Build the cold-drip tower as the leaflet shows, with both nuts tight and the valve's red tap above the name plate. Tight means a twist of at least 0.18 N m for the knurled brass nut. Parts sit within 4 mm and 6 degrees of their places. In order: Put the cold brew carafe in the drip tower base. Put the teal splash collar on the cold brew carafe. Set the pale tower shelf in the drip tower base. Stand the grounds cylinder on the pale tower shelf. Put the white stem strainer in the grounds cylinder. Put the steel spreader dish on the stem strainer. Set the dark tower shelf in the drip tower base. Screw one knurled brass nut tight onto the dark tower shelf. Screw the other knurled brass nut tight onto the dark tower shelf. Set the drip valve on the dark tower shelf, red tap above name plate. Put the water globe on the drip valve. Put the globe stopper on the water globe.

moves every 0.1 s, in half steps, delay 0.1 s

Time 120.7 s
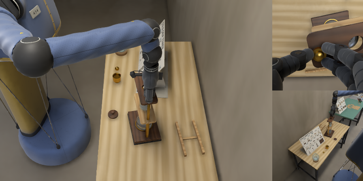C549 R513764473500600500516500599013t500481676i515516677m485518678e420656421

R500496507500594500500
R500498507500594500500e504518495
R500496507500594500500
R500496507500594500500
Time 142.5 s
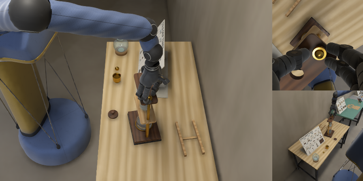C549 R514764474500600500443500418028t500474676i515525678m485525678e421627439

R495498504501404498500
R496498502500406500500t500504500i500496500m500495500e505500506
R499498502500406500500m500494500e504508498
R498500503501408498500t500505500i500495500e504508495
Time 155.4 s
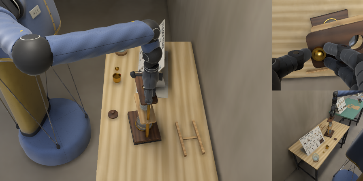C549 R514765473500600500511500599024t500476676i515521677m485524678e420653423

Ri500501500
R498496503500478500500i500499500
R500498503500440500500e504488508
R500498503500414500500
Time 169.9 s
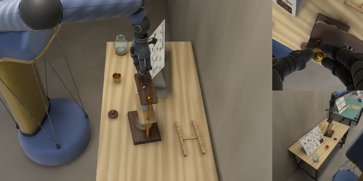C549 R503758510500600500549500413013t500481676i515514678m485518679e427629443

R518506516
R515510516
R507510510
R499508504
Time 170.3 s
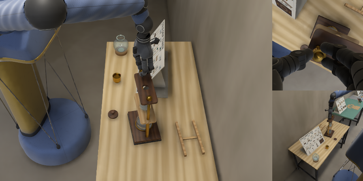C549 R507760512500600500549500413013t500481676i515514678m485518679e431631445

R497506500501502498500
R499504502501510498500
R500502503500518500500
R499500504500522500500
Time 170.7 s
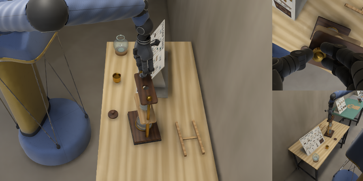C549 R507762512500600500545500411013t500481676i515514678m485518679e431632444

R498498506500522500500
R498498503500522500500
R497500500499522502500
R497500500499522502500
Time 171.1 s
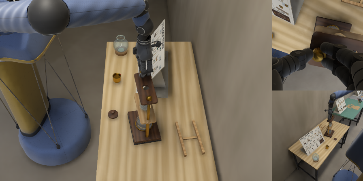C549 R507762513500600500531500405013t500481676i515514678m485518679e431634443

R500500503498522499500e503506500
R500502503498514499500
R498502503
Ri500492497m500488495
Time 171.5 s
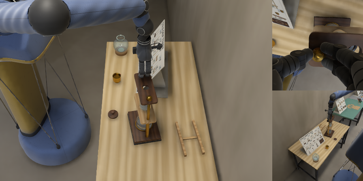C549 R507763512500600500517500401013t500481676i515514678m485518679e432634444

hold
hold
hold
R499498502500542500500
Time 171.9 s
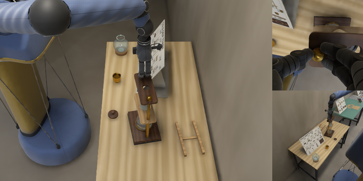C549 R507764512500600500517500401013t500481677i515514677m485518678e432635444

R500498500500584500500
R500498500500596500500e505526486
R500496500500598500500
R499496502498596499500
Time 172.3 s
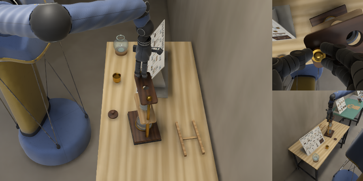C549 R507764512500600500467500405013t500480677i515513677m485517678e433638441

R499496502497594500500e504522491
R499496502499594502500
R499496502500594500500e503522490
R499496502500594500500
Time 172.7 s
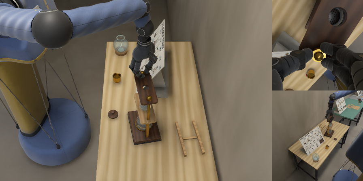C549 R507764512500600500413500452013t500480677i515514677m485518678e433643439

R499496502500594500500
R499496502497592500500e504520491
R498496503497592500500
R498496503500594500500e502520491
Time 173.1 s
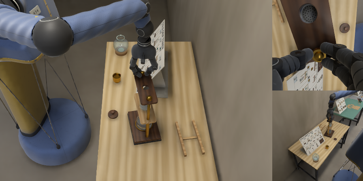C549 R507764511500600500404500529013t500481677i515514678m485518678e434649436

R498496503500594500500
R498496503500592500500
R499496504499592502500e504516495
R499496504499594502500
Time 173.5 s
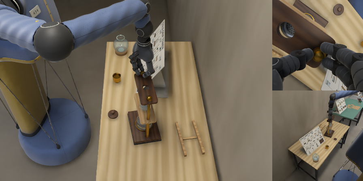C549 R506764511500600500440500580013t500481677i515514678m485518678e434652434

R499496504498594499500
R499496504498594499500e502522491
R500496503500592500500
R502496504500588500500e500500500
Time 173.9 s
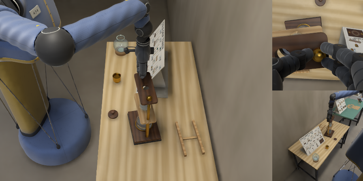C549 R506764511500600500508500600013t500481677i515514678m485518678e434655433

R502496504499586502500e498478509
R502496504499588502500e501488506
R500494503498592499500
R500496503498594499500e500516493
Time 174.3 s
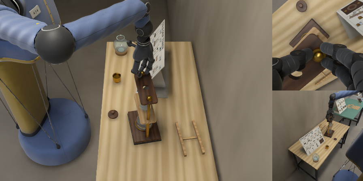C549 R506764512499600500568500573013t500480677i515514678m485517678e434654434

R500496503500594500500
R502496501500594500500
R502496501498594499500e504518495
R502496501498576499500m500490497
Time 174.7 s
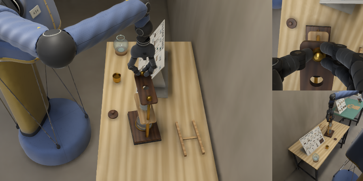C549 R506764512500600500600500501013t500480677i515514678m485517678e435658433

R502496501500538500500
hold
hold
Rt500511496i500495498m500492497
